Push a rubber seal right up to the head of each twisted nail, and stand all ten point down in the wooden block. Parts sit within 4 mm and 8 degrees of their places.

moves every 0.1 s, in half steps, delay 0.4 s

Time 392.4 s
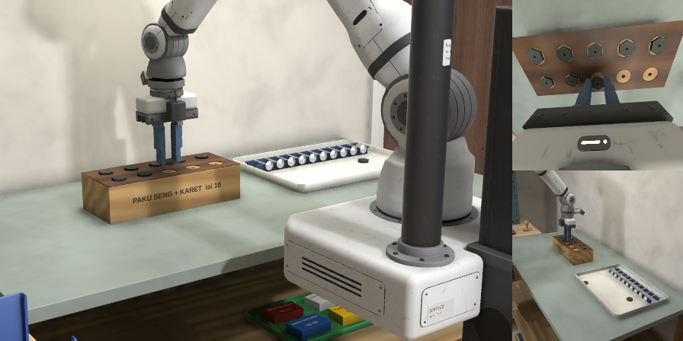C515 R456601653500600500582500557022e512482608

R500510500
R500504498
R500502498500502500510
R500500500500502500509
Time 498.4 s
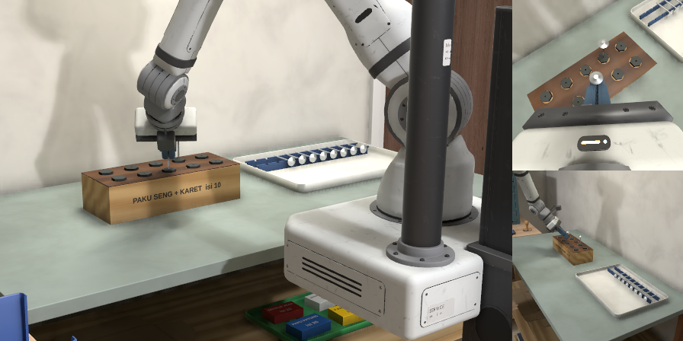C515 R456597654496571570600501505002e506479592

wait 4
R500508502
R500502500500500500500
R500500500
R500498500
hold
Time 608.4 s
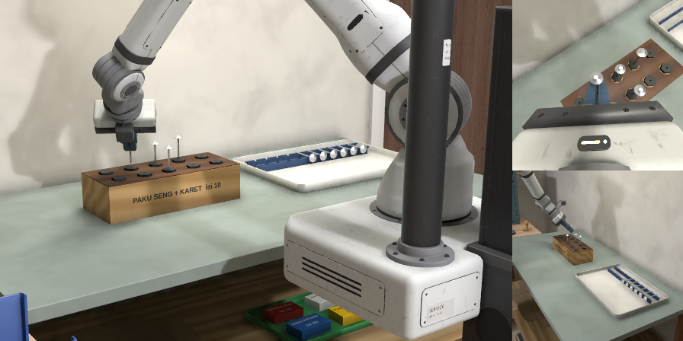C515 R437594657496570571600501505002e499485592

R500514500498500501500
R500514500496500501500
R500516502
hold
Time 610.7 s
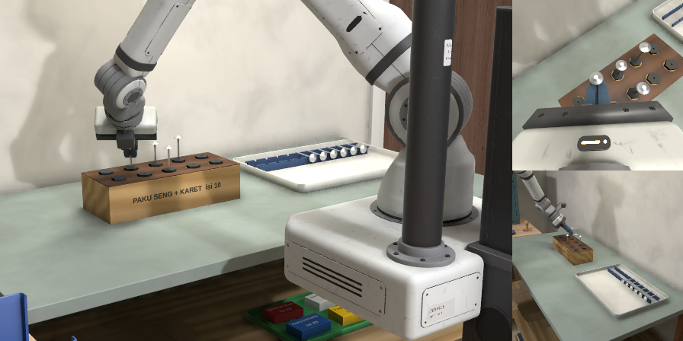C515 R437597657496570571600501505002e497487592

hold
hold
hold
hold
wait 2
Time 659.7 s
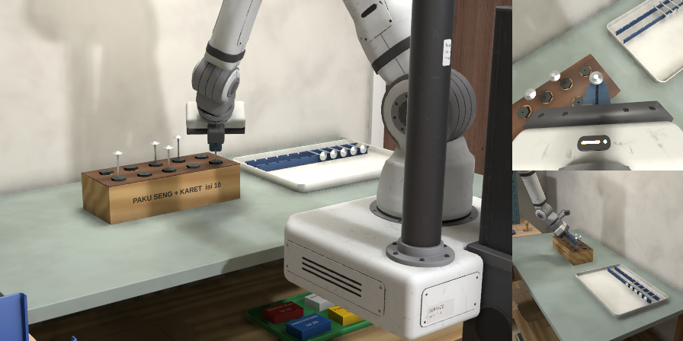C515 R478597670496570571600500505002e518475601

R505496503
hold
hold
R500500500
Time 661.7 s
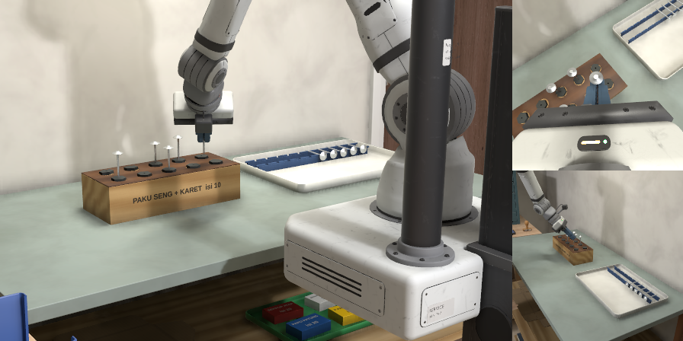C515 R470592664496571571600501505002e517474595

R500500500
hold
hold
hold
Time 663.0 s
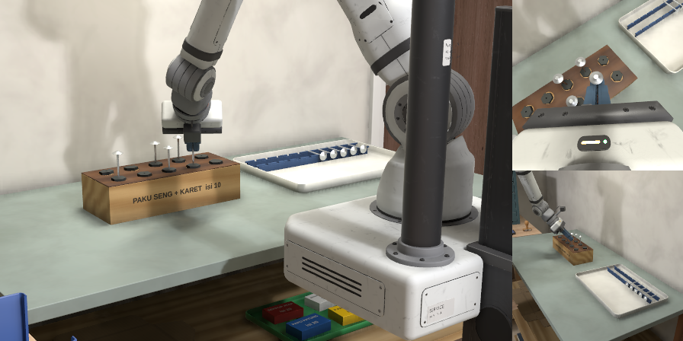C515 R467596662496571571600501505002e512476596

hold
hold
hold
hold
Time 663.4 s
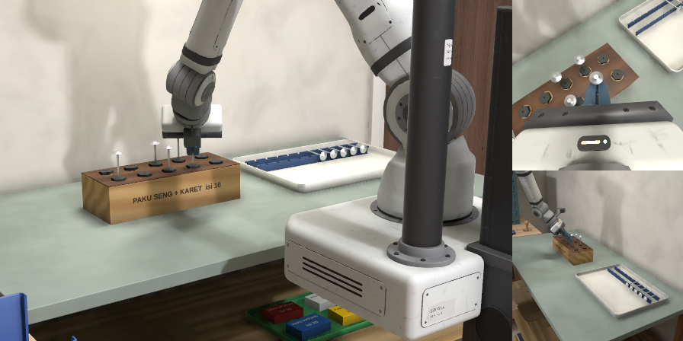C515 R467598662496570571600501505002e512477596

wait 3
R500508500498500500500
R500502500
R500500500
R500498500500500500500
hold
hold
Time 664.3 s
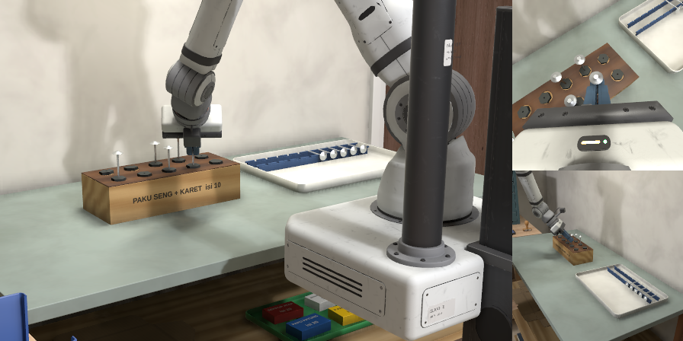C515 R467598662496570571600501505002e512477596

hold
hold
hold
hold
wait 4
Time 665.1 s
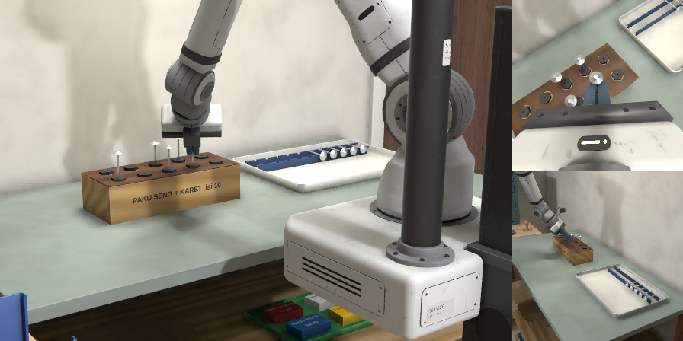C515 R467597662496570571600500505002e512477596

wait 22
R497500495
R492500492
hold
hold
R496498499
R496496499
hold
hold
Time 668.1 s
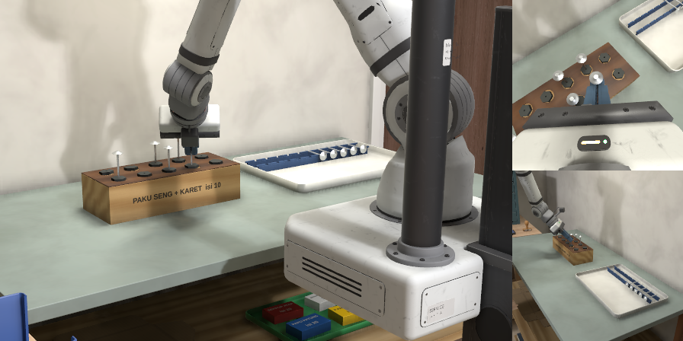C515 R467597661496570571600500505002e511477595

R502498500
R505500503
R507500504
R505500503
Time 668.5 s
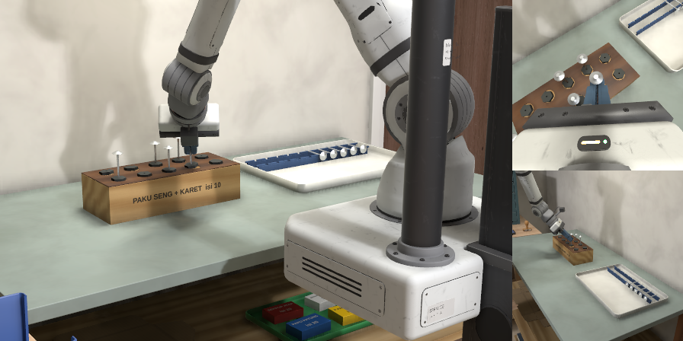C515 R466597661496570571600500505002e511477595

hold
hold
R502488500
R502474500
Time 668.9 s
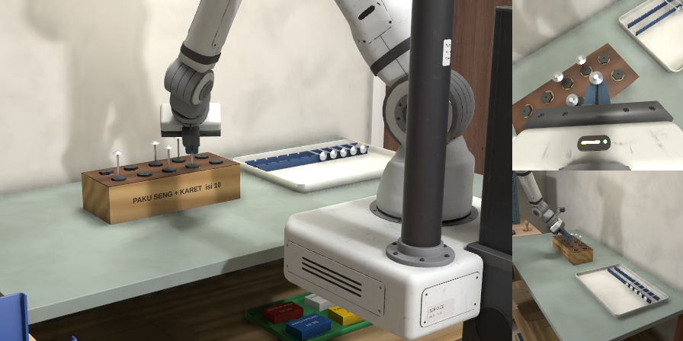C515 R467597662496570571600501505002e512476596

R502456500
R497442497
R484432488
R467436477
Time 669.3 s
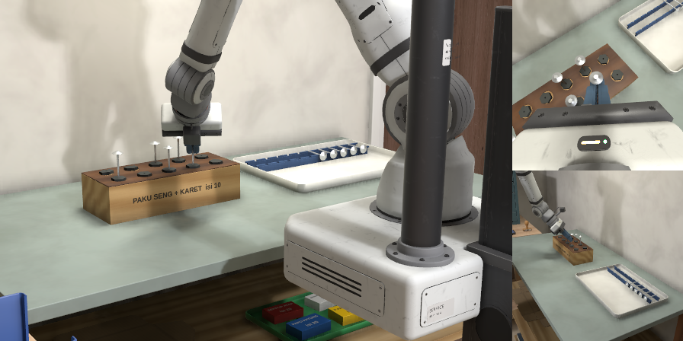C515 R467595662496570571600500505002e514475595

R444460461
R426488450
R419506445
R424518448
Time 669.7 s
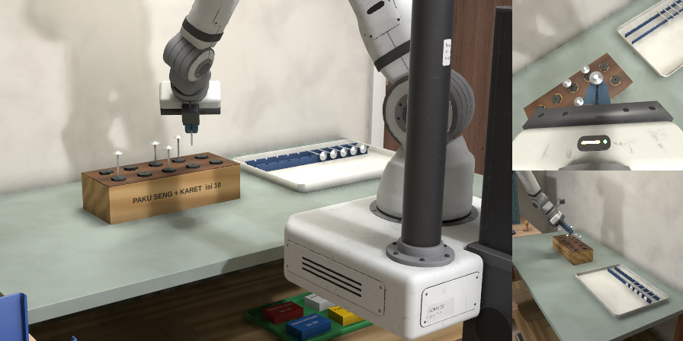C515 R465582660496570571600501505002e521470589

R451544467
R481570487
R496566499
R500542500
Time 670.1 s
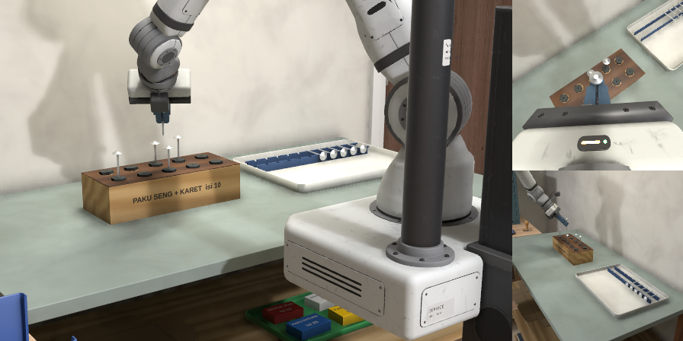C515 R450580650496570571600500505002e512473584

R502518499
hold
hold
hold
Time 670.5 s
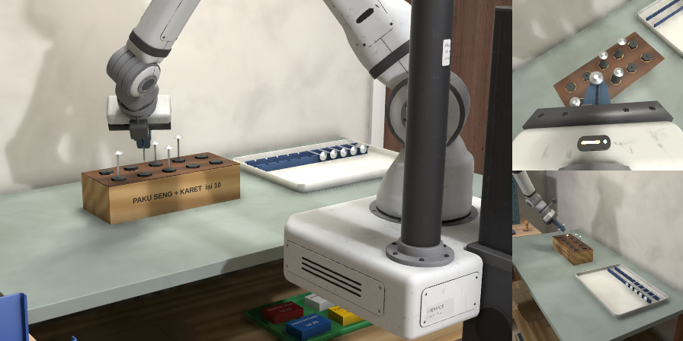C515 R445593647496570571600500505002e503480586

R500502500
R499506498
R499510498
R499512498
R500512500498500500500
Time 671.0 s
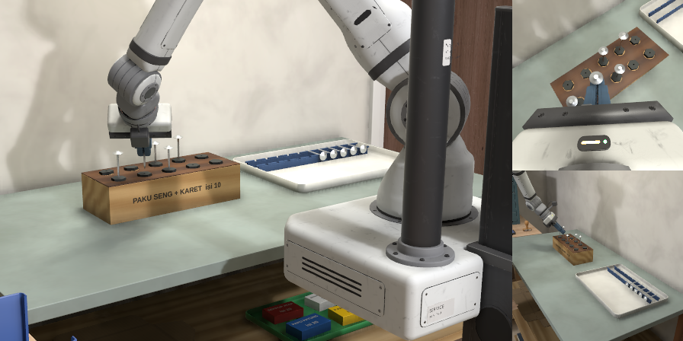C515 R445594647496570571600501505002e503480586

R500514502
R501514502498500501500
R501514502
hold
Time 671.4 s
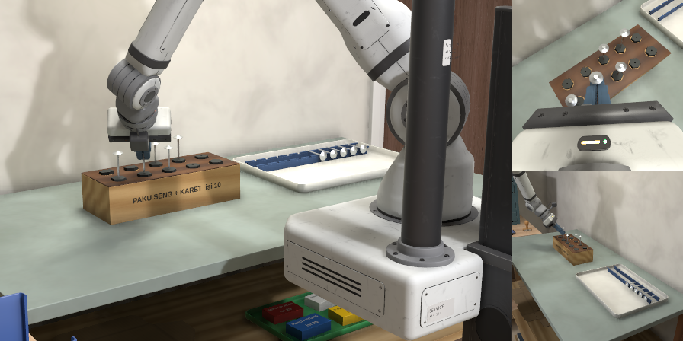C515 R445596646496570571600500505002e501481587

R500514502
hold
hold
hold
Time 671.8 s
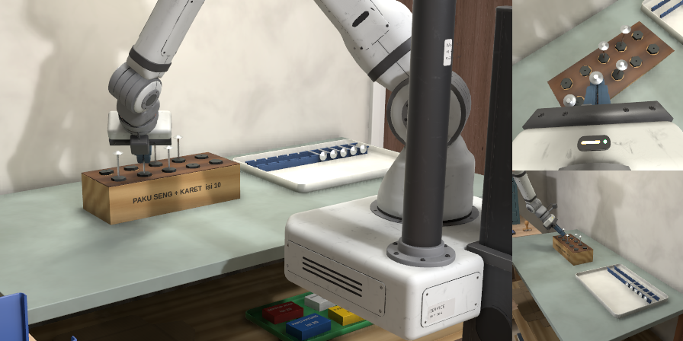C515 R445598646495571571600502505002e501482587

hold
R500514502496500499500
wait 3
R500508500498500500500
R500504500500500498500
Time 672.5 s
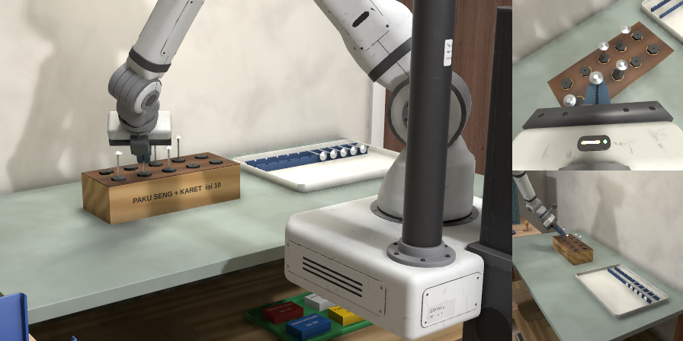C515 R445598646496571571600501505002e501482587

R500500500
hold
R500498500
hold
hold
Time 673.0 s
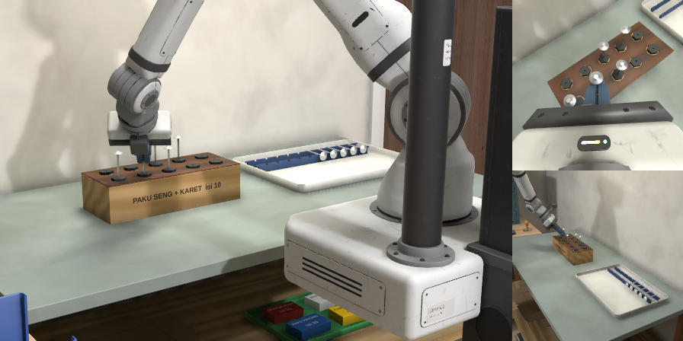C515 R445598646496570571600501505002e501482587

hold
hold
hold
hold
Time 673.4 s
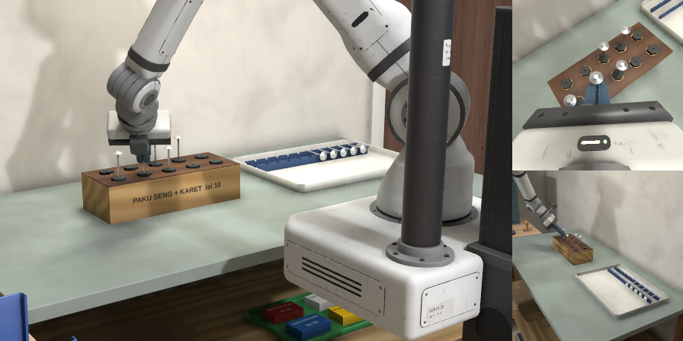C515 R445597646496571571600500505002e501482587

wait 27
R506500501
R511500505
hold
R505500503500500500500
R505498503
R505496503
hold
R502498500
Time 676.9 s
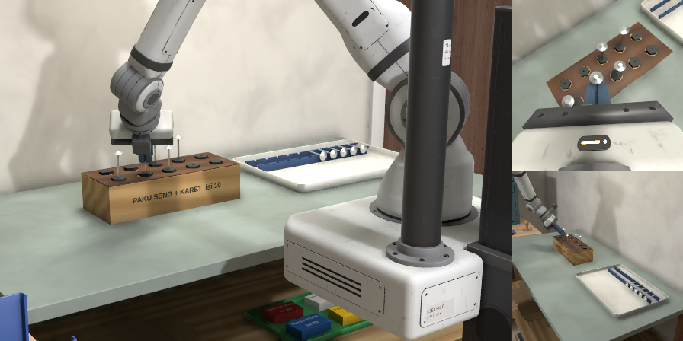C515 R446597647495571570600501505002e502481587

R498500500
R495502497
R495502495
R495500497
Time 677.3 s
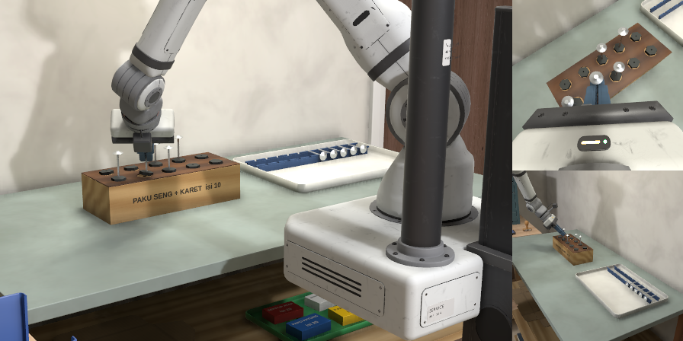C515 R446597647495571570600502505002e502481587

hold
hold
hold
R500488498
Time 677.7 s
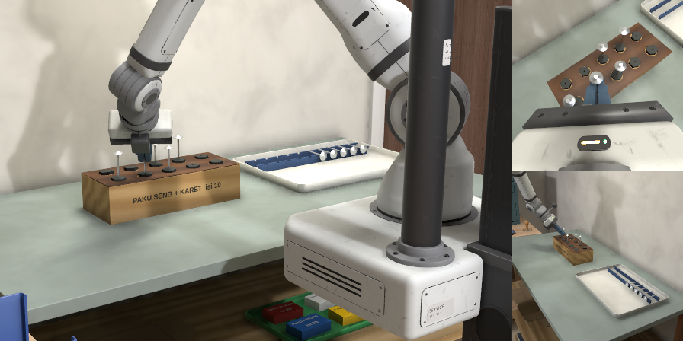C515 R445597646496571571600501505002e501481587

R500476502
R490474514500496500500
R481478528500490500500
R468488544500486500500
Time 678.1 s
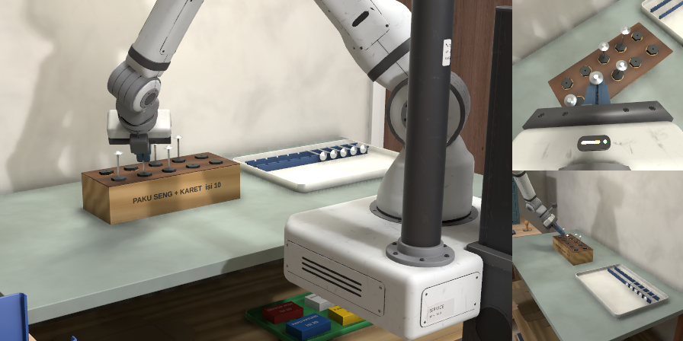C515 R445596646496571571600501505002e502481587

R464498553500486500500
R473510541
R487516519502496500500
R495510503
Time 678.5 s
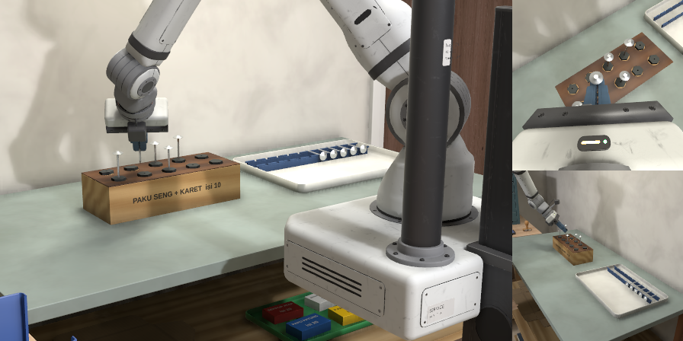C515 R441592652492571570599501511002e504480589

hold
R500500500
hold
hold
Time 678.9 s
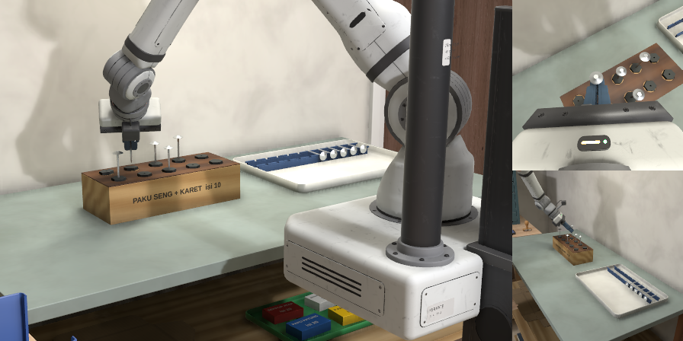C515 R437594657489570570599501515002e501483592

R500502498498500500500
R499504498
R499508498
R500510498
R502510500
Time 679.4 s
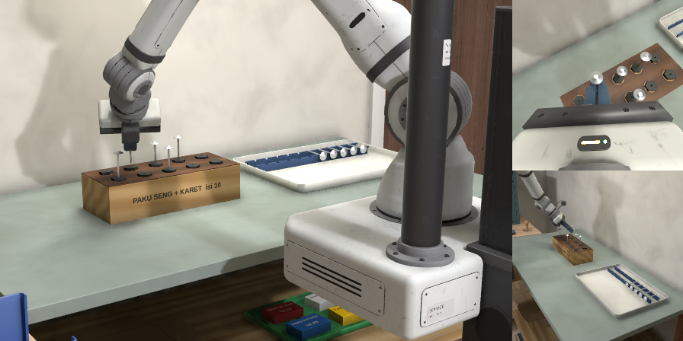C515 R437594657489571570599501516002e501483592

R501506502
hold
R500500500
R500500500
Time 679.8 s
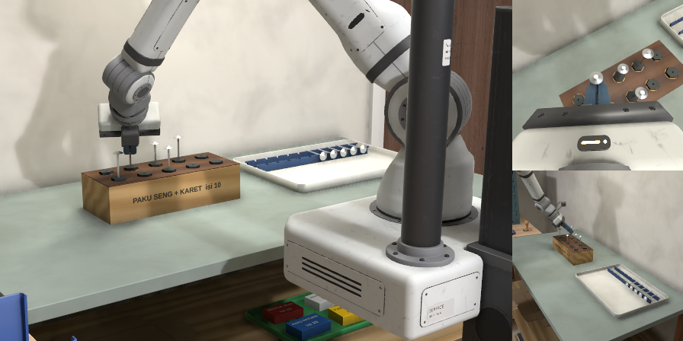C515 R437596657489571570599500515002e500484593

hold
hold
hold
R500498500
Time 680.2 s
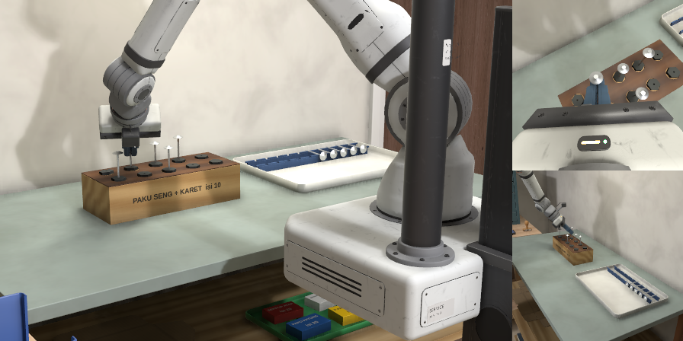C515 R437597657489571570599500516002e500485593

hold
R500500502
hold
R500500500
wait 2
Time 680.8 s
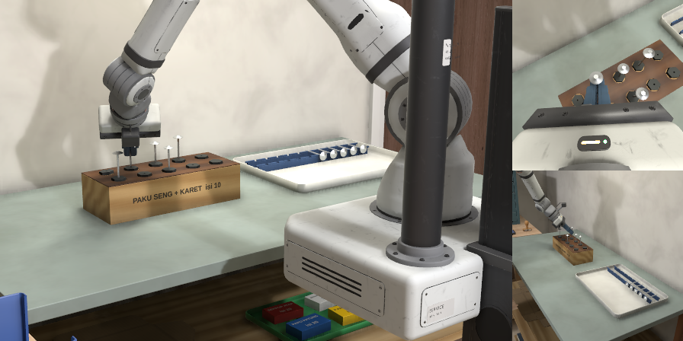C515 R437597657489571570599501515002e500485593

hold
R500502498
R500504498
R500508500
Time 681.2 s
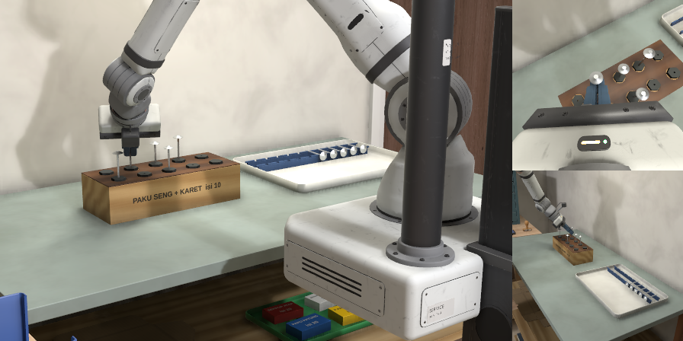C515 R437597657489571570599500516002e500485593

R500510502498500500500
R500516502
hold
hold
hold
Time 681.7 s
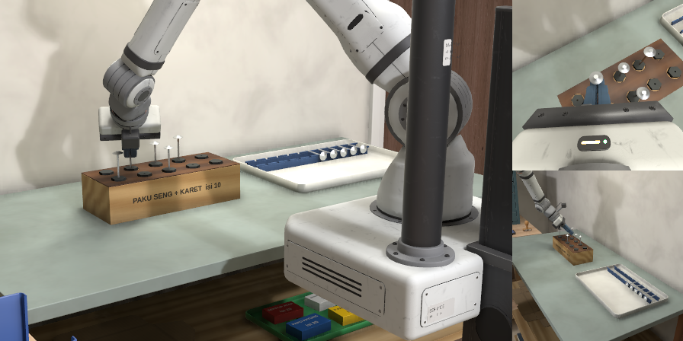C515 R437597657489571570599501515002e499485593

hold
hold
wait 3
R502510500
R502504500498500500500
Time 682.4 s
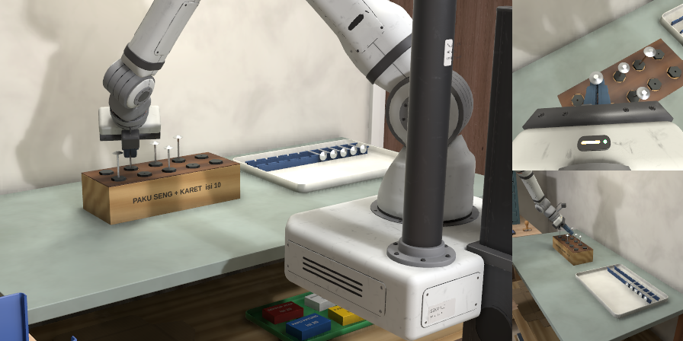C515 R437598657489571570599501515002e499485593

R502502499
R500500498
hold
R500498500
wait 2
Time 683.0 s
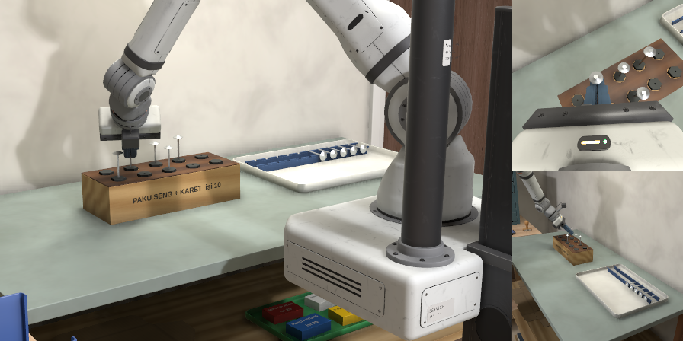C515 R437597657489571570599501515002e499485593

hold
R500500500
hold
hold
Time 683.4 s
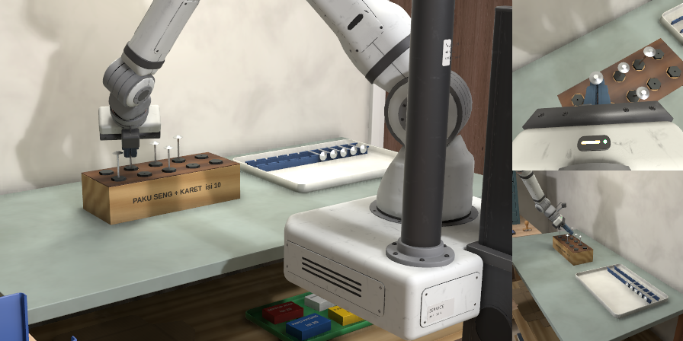C515 R437597657489571569599501515002e500485593

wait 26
R497500497
R491500494
hold
hold
R495498497
R495496497500498502500
hold
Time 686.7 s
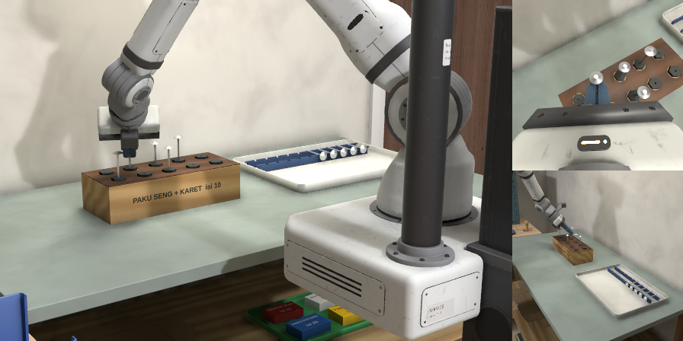C515 R437597657490571570599500515002e499485593

hold
R500500500
R504502501
R505502503
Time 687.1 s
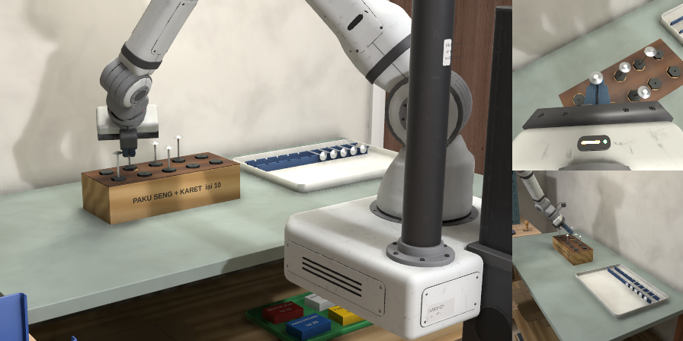C515 R436597657489571570599500515002e499485592

R505500503
hold
R502498500
hold
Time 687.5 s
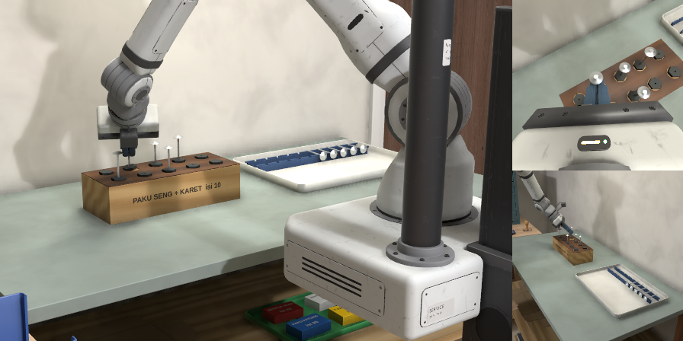C515 R437597657489571570599500516002e500485593

hold
R500488500
R499478498
R486474488
R472478481
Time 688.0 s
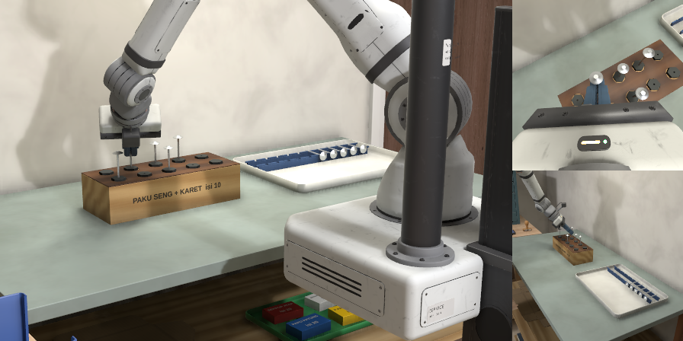C515 R437597657488571570599501516002e500484593

R454488470
R449500465
R461510474
R481516487
